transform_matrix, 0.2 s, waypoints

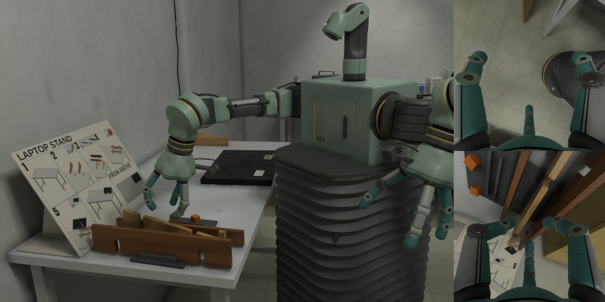R 598 -37 874, 20 -23 -95, 75 67 -1, 50, tips 0 -33 146, 29 17 147, -28 17 147. L 309 394 916, 30 -15 -94, 16 -97 21, 142, tips 0 82 147, 70 -41 147, -71 -41 146. Base. Camera 892 795 1245, -47 -84 -27, -87 50 -5
right matrix: -0.636 0.746 0.197 0.598 0.710 0.666 -0.229 -0.037 -0.302 -0.006 -0.953 0.874; gripper: 0.050; thumb: 0.000 -0.033 0.146; index: 0.029 0.017 0.147; middle: -0.028 0.017 0.147
left matrix: 0.940 0.158 0.302 0.309 0.211 -0.965 -0.153 0.394 0.268 0.207 -0.941 0.916; gripper: 0.142; thumb: 0.000 0.082 0.147; index: 0.070 -0.041 0.147; middle: -0.071 -0.041 0.146
base: 0.000 0.000 0.000

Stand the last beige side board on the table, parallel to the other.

right matrix: -0.637 0.745 0.200 0.595 0.709 0.667 -0.227 -0.040 -0.302 -0.003 -0.953 0.876; thumb: 0.000 -0.034 0.147
left matrix: 0.939 0.163 0.302 0.305 0.216 -0.964 -0.152 0.390 0.266 0.208 -0.941 0.919; index: 0.071 -0.041 0.147
base: 0.004 0.003 0.001
